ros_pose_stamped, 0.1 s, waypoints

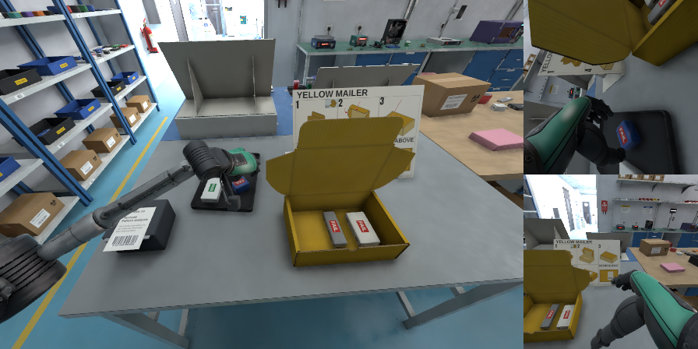R 361 -415 261, 25 56 -79, 97 -20 17, 96, tips 15 -12 123, 21 106 124, 4 106 125, -13 107 122, -28 104 102. L 566 120 70, 41 27 -87, -62 78 -6, 62, tips 15 -9 124, 21 -85 126, 4 -85 126, -13 -86 122, -28 -88 109. Base. Head 6 35. Camera 146 8 474, 73 8 -67, 10 -99 -1
right_pose: {position: {x: 0.3610, y: -0.4154, z: 0.2610}, orientation: {x: -0.717, y: -0.617, z: -0.293, w: 0.137}}
right_gripper: {position: 0.0960}
right_thumb: {thumb_x: 0.0150, thumb_y: -0.0121, thumb_z: 0.1230}
right_index: {index_x: 0.0211, index_y: 0.1057, index_z: 0.1242}
right_middle: {middle_x: 0.0040, middle_y: 0.1064, middle_z: 0.1253}
right_ring: {ring_x: -0.0125, ring_y: 0.1067, ring_z: 0.1216}
right_little: {little_x: -0.0281, little_y: 0.1044, little_z: 0.1022}
left_pose: {position: {x: 0.5658, y: 0.1199, z: 0.0699}, orientation: {x: -0.328, y: 0.910, z: 0.057, w: 0.248}}
left_gripper: {position: 0.0616}
left_thumb: {thumb_x: 0.0153, thumb_y: -0.0087, thumb_z: 0.1244}
left_index: {index_x: 0.0210, index_y: -0.0851, index_z: 0.1256}
left_middle: {middle_x: 0.0041, middle_y: -0.0855, middle_z: 0.1257}
left_ring: {ring_x: -0.0128, ring_y: -0.0859, ring_z: 0.1217}
left_little: {little_x: -0.0276, little_y: -0.0880, little_z: 0.1095}
base: {forward: 0.0000, left: 0.0000, turn_left: 0.000}
head: {pan: 0.102, tilt: 0.608}

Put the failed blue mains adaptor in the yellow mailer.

right_pose: {position: {x: 0.3609, y: -0.4154, z: 0.2610}, orientation: {x: -0.717, y: -0.618, z: -0.293, w: 0.137}}
right_thumb: {thumb_x: 0.0149, thumb_y: -0.0120, thumb_z: 0.1231}
right_index: {index_x: 0.0211, index_y: 0.1056, index_z: 0.1243}
right_middle: {middle_x: 0.0039, middle_y: 0.1063, middle_z: 0.1253}
right_ring: {ring_x: -0.0126, ring_y: 0.1067, ring_z: 0.1216}
left_pose: {position: {x: 0.5806, y: 0.1331, z: 0.0439}, orientation: {x: -0.322, y: 0.912, z: 0.056, w: 0.248}}
left_gripper: {position: 0.0684}
left_thumb: {thumb_x: 0.0154, thumb_y: -0.0049, thumb_z: 0.1243}
left_index: {index_x: 0.0210, index_y: -0.0884, index_z: 0.1255}
left_middle: {middle_x: 0.0041, middle_y: -0.0884, middle_z: 0.1257}
left_ring: {ring_x: -0.0127, ring_y: -0.0893, ring_z: 0.1216}
left_little: {little_x: -0.0276, little_y: -0.0910, little_z: 0.1085}
base: {forward: 0.0002, left: 0.0002, turn_left: 0.000}
head: {pan: 0.104, tilt: 0.608}
